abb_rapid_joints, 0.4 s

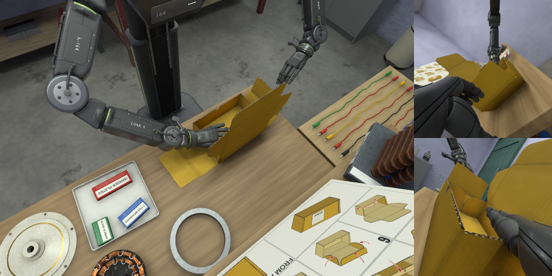R joints 55 47 -95 91 -21 17 88, 471 -67 18, 2 48 -87, 45 78 44, 24, tips 43 88 62, 23 120 82, 3 129 86, -15 121 82, -34 101 72. L joints 82 76 -120 95 -2 45 50, 436 280 94, 24 -45 -86, -16 86 -49, 70, tips 13 1 104, 17 -82 105, 3 -82 105, -11 -83 102, -24 -83 89. Torso joints 752. Base. Camera 762 -368 778, -36 32 -88, 57 82 6
T_ROB_R: MoveAbsJ [55.4,46.7,-95.0,90.7,-21.1,17.4,88.3], vmax, fine, tool0;
T_ROB_R: g_MoveTo 24.0;
T_ROB_R: Set_thumb [43.2,87.9,62.2];
T_ROB_R: Set_index [22.7,120.2,81.7];
T_ROB_R: Set_middle [3.4,128.8,85.8];
T_ROB_R: Set_ring [-14.5,121.3,81.7];
T_ROB_R: Set_little [-34.4,101.3,72.5];
T_ROB_L: MoveAbsJ [81.6,75.7,-120.1,94.9,-2.0,44.6,50.3], vmax, fine, tool0;
T_ROB_L: g_MoveTo 70.4;
T_ROB_L: Set_thumb [13.1,0.9,104.5];
T_ROB_L: Set_index [17.3,-81.6,105.5];
T_ROB_L: Set_middle [3.3,-82.5,105.4];
T_ROB_L: Set_ring [-10.8,-82.8,102.2];
T_ROB_L: Set_little [-23.8,-82.8,88.5];
Set_torso [751.7];
Set_base [0.0,0.0,0.0];

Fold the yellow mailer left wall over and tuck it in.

T_ROB_R: MoveAbsJ [53.2,47.2,-92.9,89.0,-20.2,19.7,86.6], vmax, fine, tool0;
T_ROB_R: g_MoveTo 23.8;
T_ROB_R: Set_thumb [43.3,87.7,62.3];
T_ROB_R: Set_index [22.3,120.0,82.2];
T_ROB_R: Set_middle [3.5,128.4,86.2];
T_ROB_R: Set_ring [-14.5,121.3,81.6];
T_ROB_R: Set_little [-34.4,102.8,71.0];
T_ROB_L: MoveAbsJ [84.2,70.1,-122.4,100.6,-0.4,36.4,52.0], vmax, fine, tool0;
T_ROB_L: g_MoveTo 57.2;
T_ROB_L: Set_thumb [13.0,-5.6,105.2];
T_ROB_L: Set_index [17.4,-76.1,105.8];
T_ROB_L: Set_middle [3.3,-77.5,105.4];
T_ROB_L: Set_ring [-10.8,-76.8,102.1];
T_ROB_L: Set_little [-22.8,-78.7,90.6];
